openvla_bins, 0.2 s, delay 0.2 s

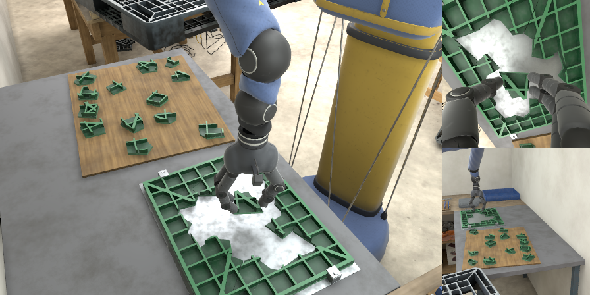R 59 120 881, -2 76 65, -100 2 -4, 49, tips 0 -37 176, 15 32 178, -15 37 178. Base. Camera 754, 0 -76 -65

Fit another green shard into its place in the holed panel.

157 139 117 129 112 114 58 128 128 128 128 128 128 128 128 128 128 128 128
